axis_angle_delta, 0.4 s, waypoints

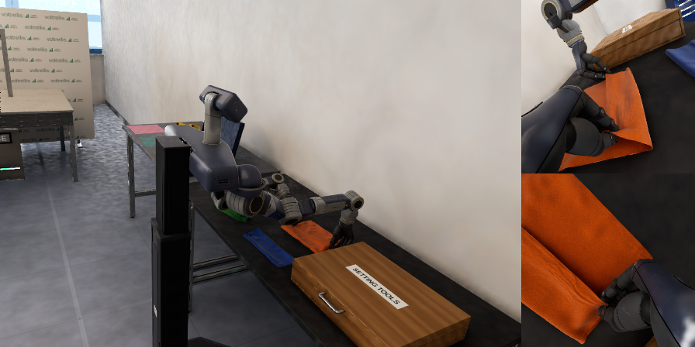R 575 -96 877, -64 -8 -77, 73 27 -63, 0, tips 14 40 124, 22 51 126, 5 48 125, -13 47 122, -27 49 109. L 519 151 879, -9 -43 -90, -30 87 -39, 0, tips 13 -40 125, 21 -48 125, 3 -49 126, -13 -47 122, -28 -49 110. Base. Camera -475 -1376 1799, 43 83 -35, 90 -43 8

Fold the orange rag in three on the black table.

right position: 0.2 0.0 0.0; gripper: 0.0; thumb: 0.3 2.1 -0.9; index: -0.3 -1.4 -0.6; middle: 0.0 -0.6 -0.3; ring: 0.0 0.0 0.0; little: 0.0 0.1 0.0
left position: 0.6 0.2 0.0; rotation: 0.75 -0.53 0.39 0.1; thumb: 0.4 -2.1 -0.9; index: -0.1 1.0 -0.4; middle: 0.2 0.8 -0.4; ring: 0.0 0.0 0.0; little: 0.0 0.0 0.0
base: 0.0 0.0 0.0
